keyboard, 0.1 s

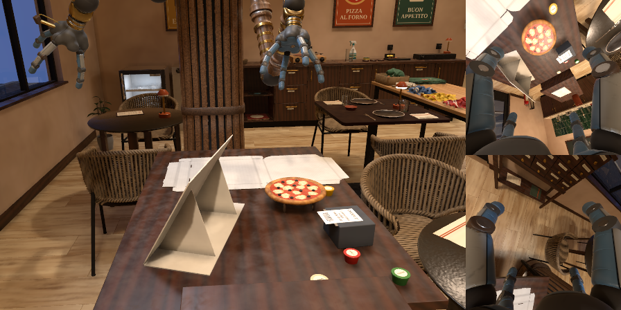R -649 127 1399, -59 76 29, 38 -5 92, 195, tips 0 -110 179, 109 0 179, 0 109 179, -109 0 179. L 210 171 1334, -6 85 -52, 97 18 18, 195, tips 0 110 179, 110 0 179, 0 -110 179, -110 0 179. Base. Camera 624, -1 33 94, 100 2 0

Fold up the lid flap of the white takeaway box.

L> x31 thumb 0 -29 7 index -16 -1 5 middle 0 16 5 ring 15 0 5
